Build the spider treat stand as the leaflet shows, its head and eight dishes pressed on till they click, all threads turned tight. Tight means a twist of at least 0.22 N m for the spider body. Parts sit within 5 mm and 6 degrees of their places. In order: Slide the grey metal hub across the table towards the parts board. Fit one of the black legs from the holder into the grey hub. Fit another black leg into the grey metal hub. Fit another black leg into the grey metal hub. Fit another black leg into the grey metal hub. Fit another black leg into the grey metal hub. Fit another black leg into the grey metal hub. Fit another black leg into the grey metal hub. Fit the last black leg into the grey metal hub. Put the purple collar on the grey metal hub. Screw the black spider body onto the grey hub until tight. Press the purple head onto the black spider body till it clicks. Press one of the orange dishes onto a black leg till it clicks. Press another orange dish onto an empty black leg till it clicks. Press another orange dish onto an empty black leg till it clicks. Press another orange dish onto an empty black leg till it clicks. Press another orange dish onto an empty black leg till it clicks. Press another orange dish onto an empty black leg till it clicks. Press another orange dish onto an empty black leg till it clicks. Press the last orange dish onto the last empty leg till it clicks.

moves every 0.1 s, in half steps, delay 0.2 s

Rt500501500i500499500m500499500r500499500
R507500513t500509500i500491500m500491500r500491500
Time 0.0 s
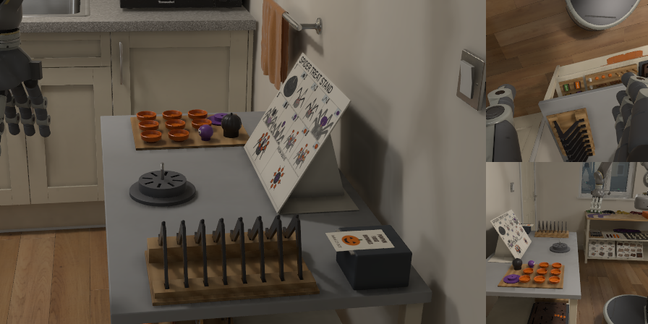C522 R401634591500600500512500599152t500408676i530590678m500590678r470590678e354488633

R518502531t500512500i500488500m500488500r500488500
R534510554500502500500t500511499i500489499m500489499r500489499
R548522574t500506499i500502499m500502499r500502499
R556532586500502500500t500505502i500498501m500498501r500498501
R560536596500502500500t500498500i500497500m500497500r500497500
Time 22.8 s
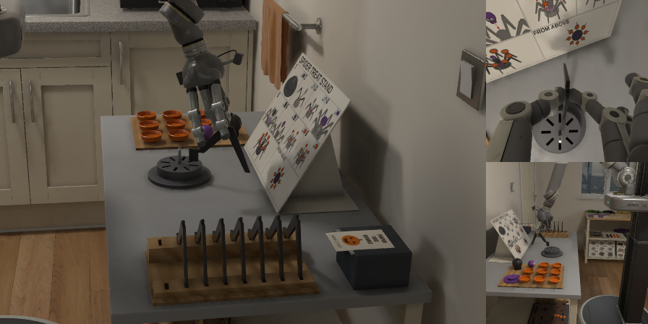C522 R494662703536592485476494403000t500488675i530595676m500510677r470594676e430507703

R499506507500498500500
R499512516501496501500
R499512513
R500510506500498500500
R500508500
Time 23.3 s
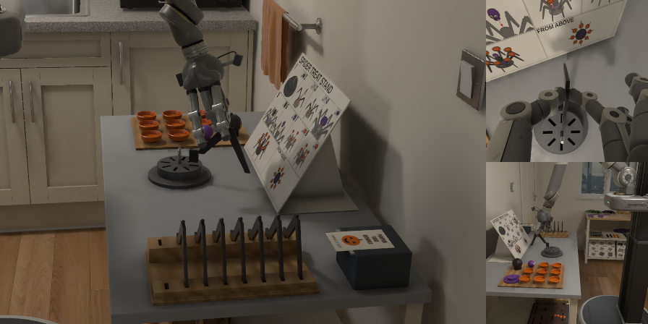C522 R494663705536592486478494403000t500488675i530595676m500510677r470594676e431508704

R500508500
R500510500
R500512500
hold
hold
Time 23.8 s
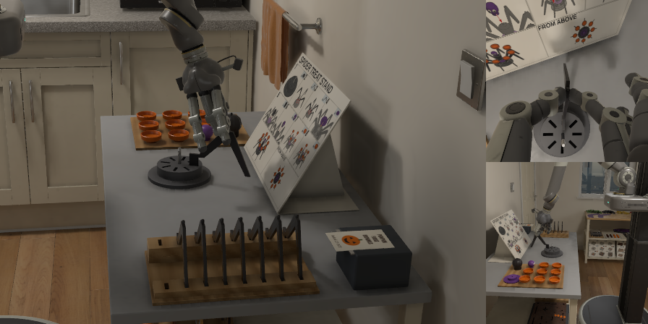C522 R494666705537592486478494403000t500488675i530595676m500510677r470594676e433510704

hold
R499500499
hold
hold
R500512500t500519491m500469483
R500524500t500507497m500489495
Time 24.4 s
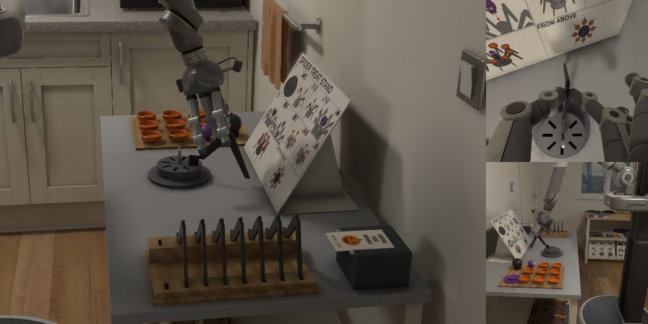C522 R494666705537592486478494403000t500488675i530595676m500510677r470594676e433511703

R500520500t500499500m500501500
R500510500t500498500m500502500
R500500500t500497500m500502500
R500492500t500497500
R500472500m500501499
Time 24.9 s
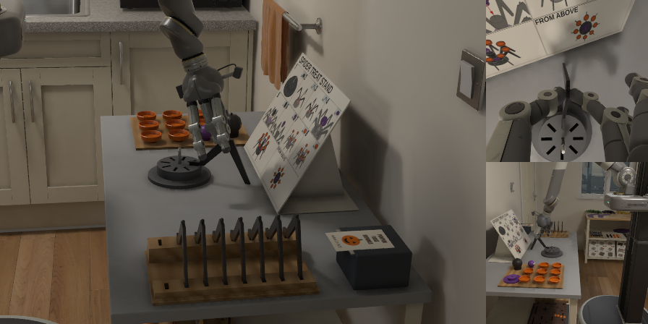C522 R494670705537592486478494403004t500486675i530595676m500513678r470594676e436514703

R500454494500502500500i500504498m500501500r500504498
R494448463500510500500t500498500i500516491m500502500r500516492
R490452429500520500500i500517491m500502501r500520489
R487466401503528500500t500498501i500516490m500502501r500519488
R486478387503532500500i500514490r500514490e490478446
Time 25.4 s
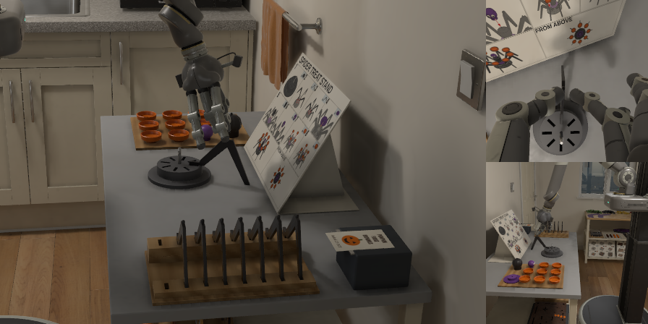C522 R493662702537592485475494403008t500483675i530600674m500514677r470600674e430507703

R485486383500534500500i500512491m500501500r500511492
R485492383500534500500i500509493m500501500r500507494
R483496382500534500500
R483498382501534499500r500502498
R485498383501532499500i500502498r500503497
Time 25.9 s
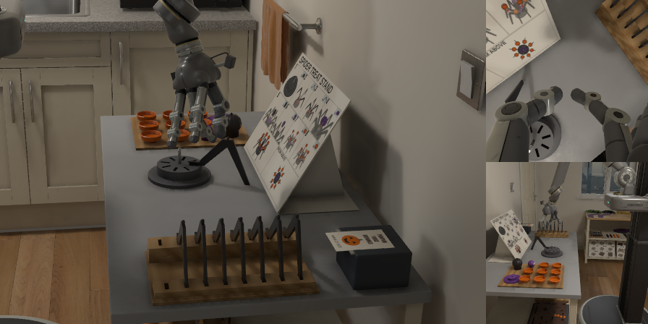C522 R489655669530592475445496417012t500481676i530624658m500517678r470623659e428501688

R485500383500532500500
R485500383500534500500
R485502383501534499500
R483504382501534499500
R483504382501534499500
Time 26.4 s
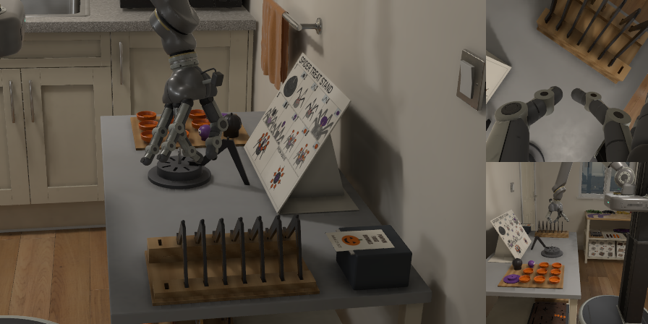C522 R485655639523592469423497436012t500481676i530623659m500517678r470622659e428502675

R486504381500534497500
R486506384499532499500
R485508391500530500500e484526415
R488510400501528499500e481528416
R490512418500522497500e486528437
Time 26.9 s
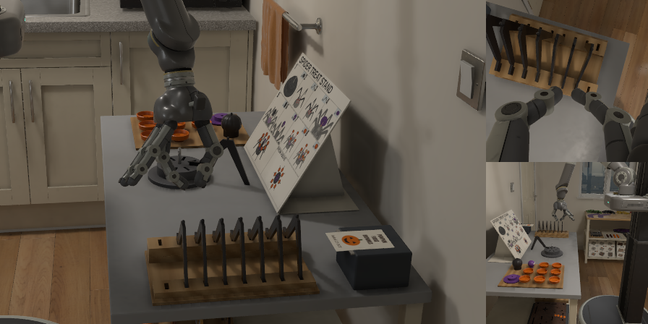C522 R480657604512592463406499466012t500481676i530623659m500517678r470622659e425509648

R495514445499516499500e492524456
R498508476e497514477
R498502493
hold
hold
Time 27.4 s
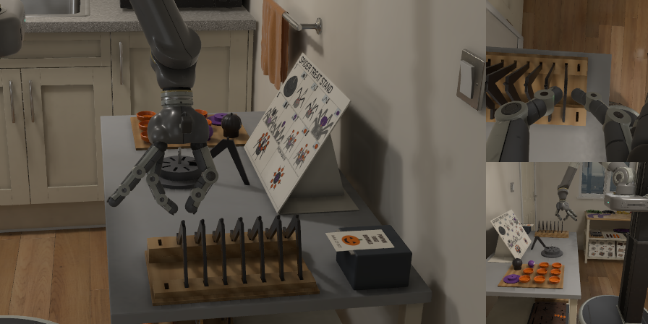C522 R478660588507592462402500481012t500481676i530623659m500517678r470622659e423514637

hold
hold
R501512501
R501524501
R501534501
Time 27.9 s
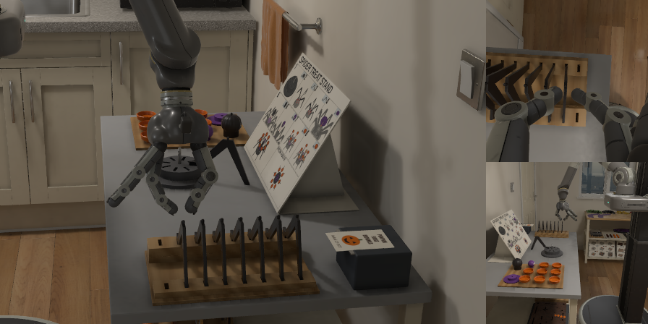C522 R478660588507592462402500481012t500481676i530623659m500517678r470622659e423514637

R500534500
R499526501
R500518503
R500508500
hold
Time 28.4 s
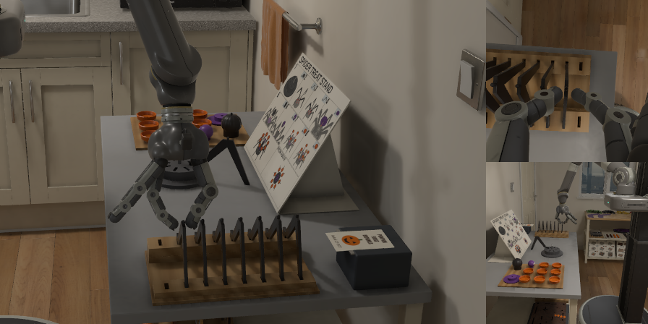C522 R478668588507592462402500481012t500481676i530623659m500517678r470622659e428520637

hold
hold
Rt500505500i500502498m500495500r500503497
hold
Rt500506500m500495500
Rt500506500m500495500r500503497
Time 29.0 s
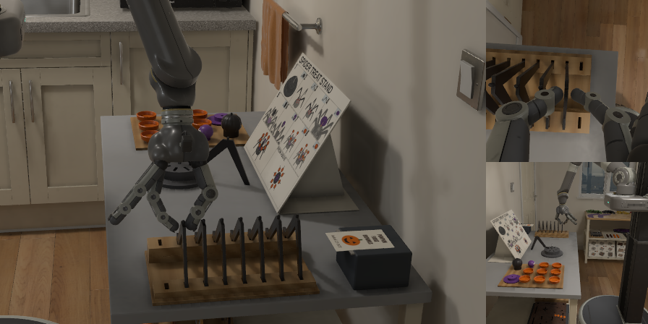C522 R478669588507592462402500481006t500484676i530622659m500514678r470622660e428520638

Rt500501499m500498499
Rt500510495i500500499m500483492r500501499
Rt500520489i500497502m500468481r500498502
Rt500527485i500494505m500459474r500494504
R500492500i500494505r500493506
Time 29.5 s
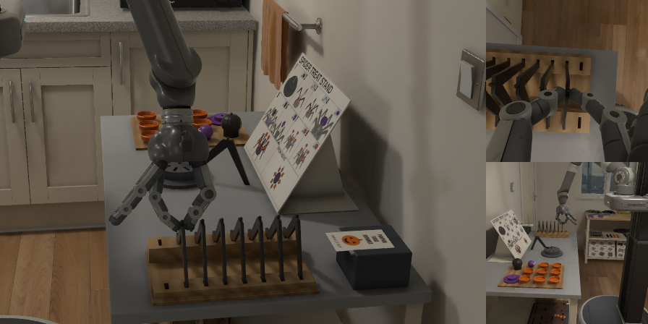C522 R478669588507592462402500481001t500487676i530620661m500511678r470620661e428520638

R500476500i500495504r500493505
R500458508500506500500i500496503r500496503
R501444525500518500500i500496503r500497502
R501446557500536500500r500496503
R502456588500558500500r500498501
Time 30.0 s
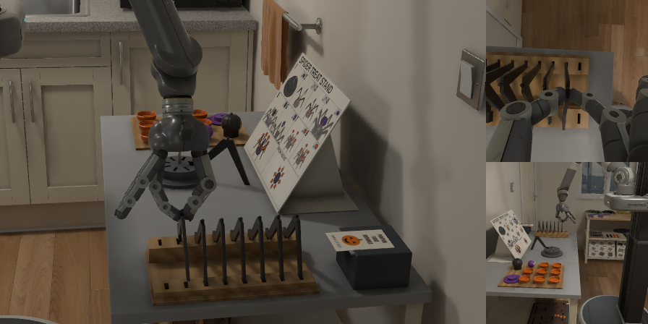C522 R478661590505592461401500487000t500488675i530610669m500510677r470610669e425514639

R502468607500574503500
R502474613502578504500
R501476612502578504500i500499500r500496502
R501478612500578503500
R501480612501578501500i500499500r500495503
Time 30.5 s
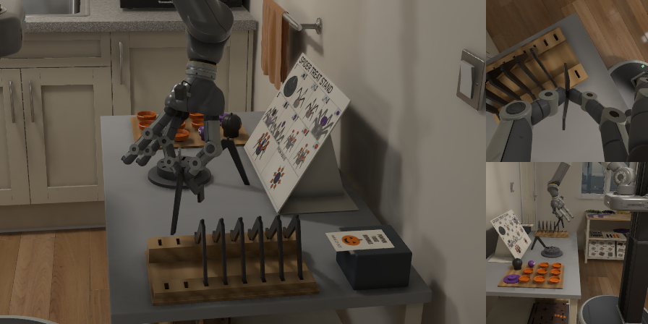C522 R477651618480592467413499549000t500488675i530608670m500510677r470607671e430511653

R501480612503578503500i500495503r500495503
R500480610503578503500i500493504
R498482609503578503500
R498484609503578503500
R498484609503578500500i500497501
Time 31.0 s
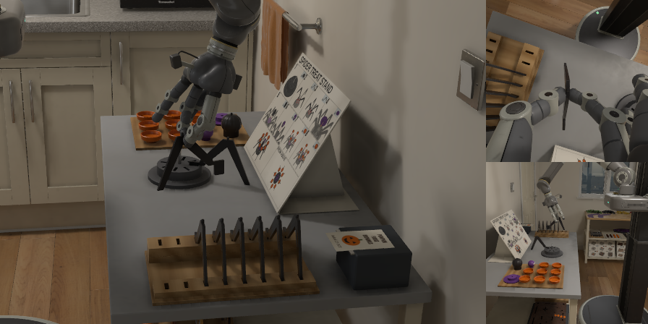C522 R477646645464592487462498592000t500488675i530602673m500510677r470601674e433512661

R498486609503578500500
R495488609504578501500i500497501
R495490609504578501500i500496501
R495490609503578500500
R494494610504578498500
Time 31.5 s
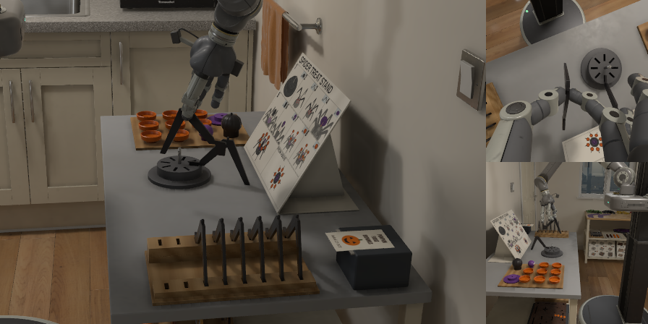C522 R476642676464592516533497594000t500488675i530597675m500510677r470600675e432509666

R494498610503580497500
R494502610503580497500
R494506610503578497500
R493516612503578497500
R494528613503578497500
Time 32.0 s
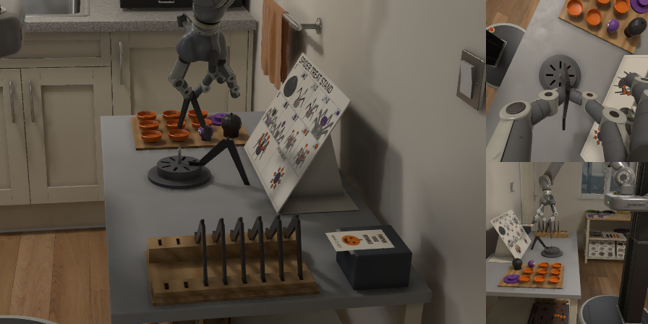C522 R475642709488592537591495541000t500488675i530594676m500510677r470600675e425499675

R494544602501572499500
R495564586501562499500
R494572561500544497500
R496566530500524497500
R500544511501510499500
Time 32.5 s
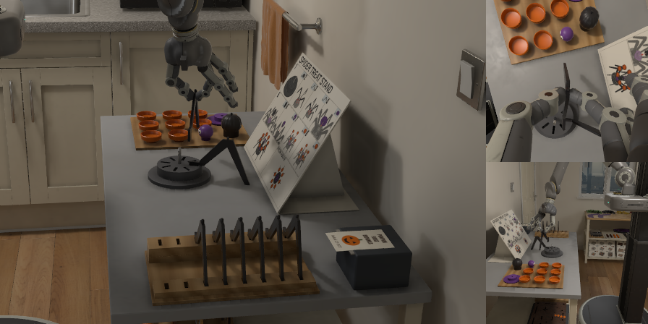C522 R475653733511592538599495485000t500488675i530595676m500510677r470600675e427501683

R500520503
hold
hold
hold
R493508502499500499500
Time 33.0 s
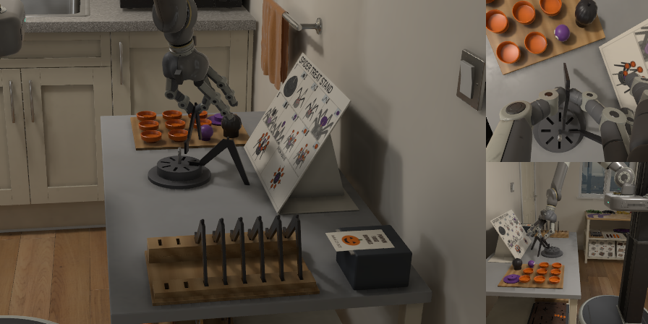C522 R474661736514592537597494478000t500488675i530595676m500510677r470600675e434509679

R487516505497500500500
R490516504
R499512501
R501508499
R499508499
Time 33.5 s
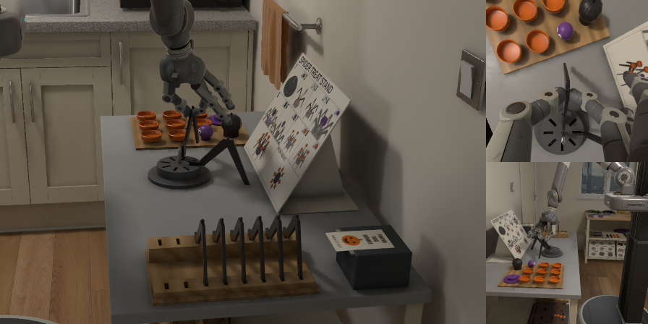C522 R473664737514592536597494478000t500488675i530595676m500510677r470600675e436511679

R499510501
R500512500
hold
R500502500
hold
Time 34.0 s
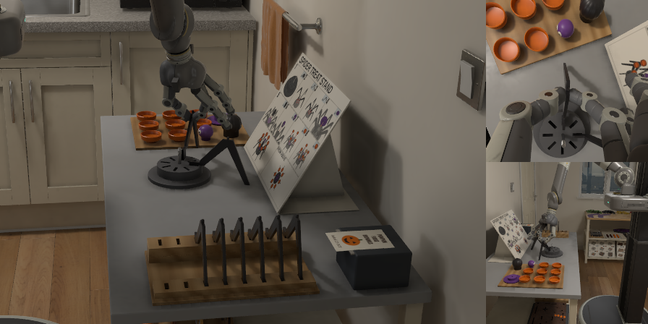C522 R473667737514592536597494478000t500488675i530595676m500510677r470600675e437514677

hold
R500512500t500520490m500469482
R500524500t500507497m500489495
R500520500t500499500m500501500
R501510499t500498500m500502500
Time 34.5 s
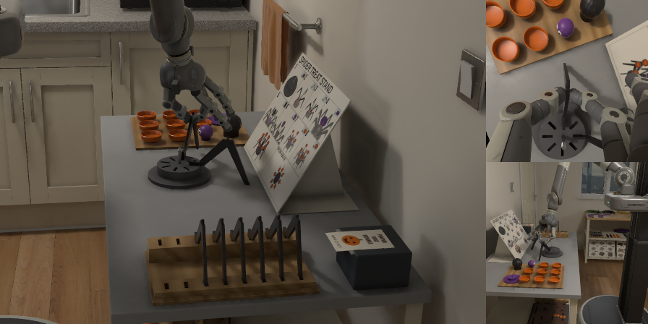C522 R473670737514592536597494478000t500488675i530595676m500511677r470600675e439517676

R499500499t500497500m500502500
R499490499t500497500m500502500
R500472500t500497500i500502499r500502499
R500456494500504500500i500507497r500506497
R502450460500520500500t500498500i500518490m500502500r500513491
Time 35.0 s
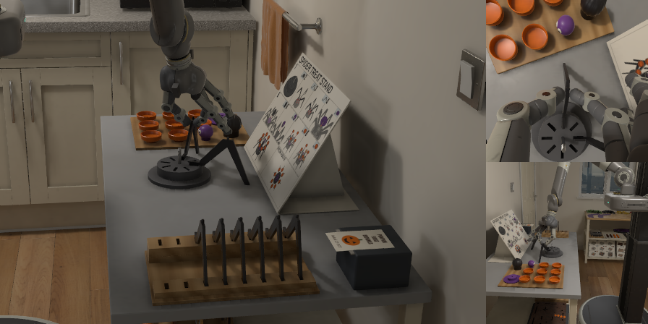C522 R473669736514592536597494478007t500484675i530595676m500514678r470600675e440517675

R505454425500538500500i500520488r500512492
R506466401501550501500t500498500i500519488r500511492
R508480394501556501500i500513491r500513490
R509488389501560501500i500508494r500510492
R509490384501564501500i500503497r500507494
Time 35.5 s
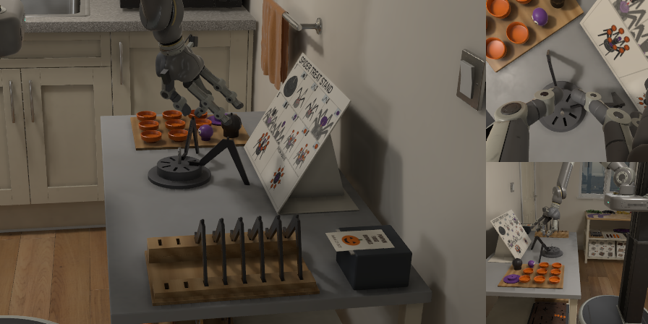C522 R474658719524592530586494449011t500482675i530619662m500516678r470615665e430507665

R509492381501564501500i500503498
R510494382501564501500
R512496384500564500500r500501499
R512498381500564500500
R510500380501564499500e469504460
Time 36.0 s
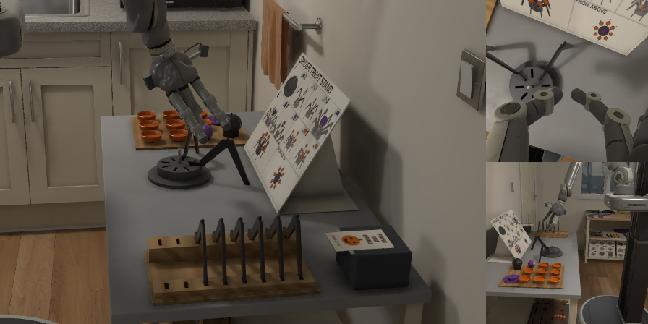C522 R477655687536592513541496409012t500481675i530623658m500516678r470624658e420507641

R512500381501564499500e474504467
R510500382500564500500e483502478
R513500382500564500500e490500487
R513502382500566500500e496504493
R513502382500564500500e501506496
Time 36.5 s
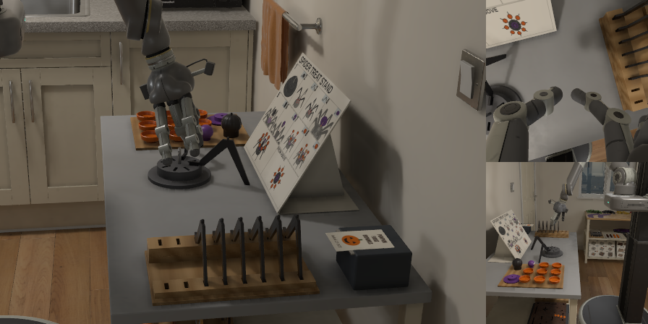C522 R480655654538592491481498402012t500481675i530624657m500516678r470624657e412507631

R513502382500564500500e506510494
R514504381499564499500e510514493
R514506381499564499500e514522491
R513506382500564500500e515528487
R513506388500560500500e515534484
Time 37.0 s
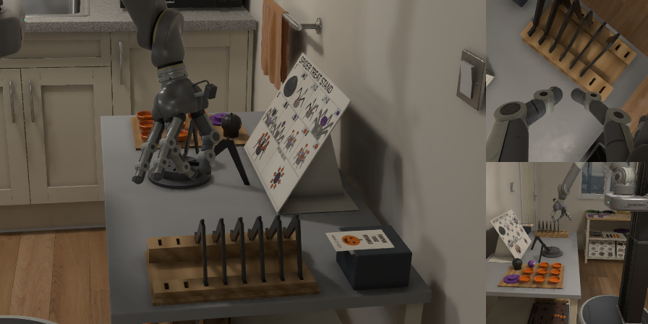C522 R483656620526592472427500432012t500481675i530624657m500516678r470624657e412509628

R513508396499556499500e517538483
R511510416499546499500e517538483
R507512438497532500500
R505508466497518500500
R503502491
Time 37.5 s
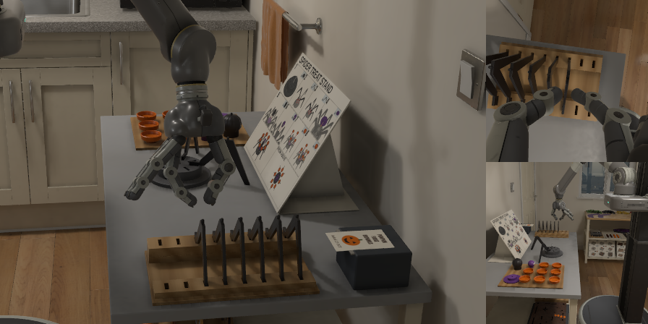C522 R486659591508592462402500479012t500481675i530624657m500516678r470624657e416520623

hold
hold
R501514499
R501528499
R501534499
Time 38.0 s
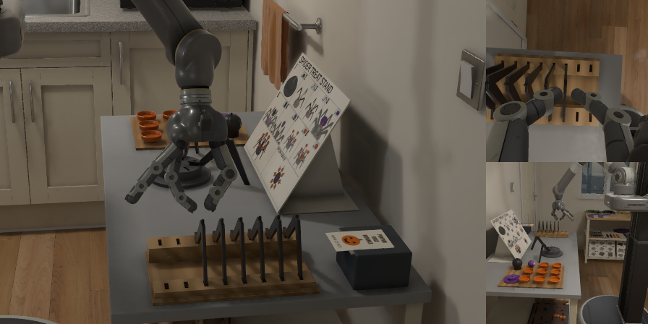C522 R486660590508592462402500481012t500481675i530624657m500516678r470624657e417521623

R501532501
R500526503
R499518501
R500508500
hold
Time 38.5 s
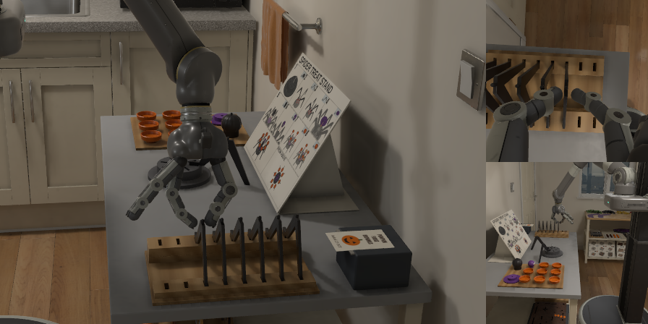C522 R487668590507592462402500481012t500481675i530624657m500516678r470624657e420527622

R500500500
hold
Rt500503500m500496500
hold
Rt500504500m500496500
Rt500504500m500495500
hold
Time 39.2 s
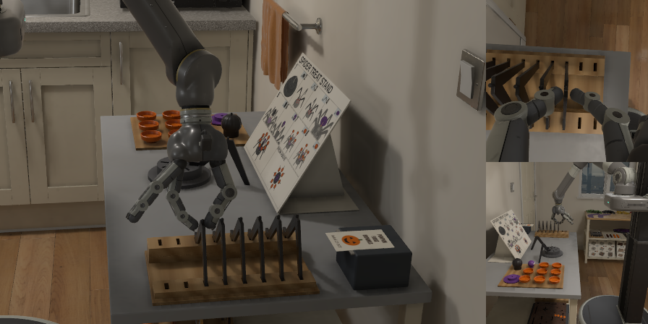C522 R487669590507592461402500481008t500483675i530624657m500514678r470624657e421527622

Rt500499501m500499500
Rt500509496i500497503m500485493r500497503
Rt500519491i500494505m500470483r500493506
R500498500t500527485i500493506m500461474r500493506
R500482500i500492506m500462475r500492506
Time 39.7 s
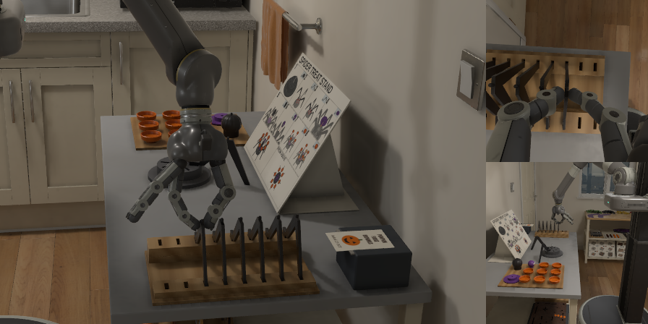C522 R487669590508592461402500481002t500485676i530624657m500510678r470624657e421527622

R499464501500498500500t500526486i500492506m500461475r500492506
R487444507500490500500i500492506r500492506
R471436516500478500500i500492505r500492505e450438500
R446448531500456500500i500492505r500492505e433430497
R425468547501434501500i500492505r500493504e424430499
